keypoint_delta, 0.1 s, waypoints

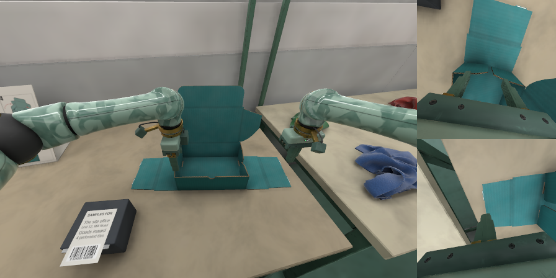R 289 403 363, -1 100 0, -99 -1 -12, 0. L -108 394 354, -1 100 1, -1 -1 100, 69. Base. Head 0 41. Camera 1282, 0 65 76, 100 0 0

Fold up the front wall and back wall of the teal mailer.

R524531507502500498501500502 L500511502500501503500499494 B499500500 E499500
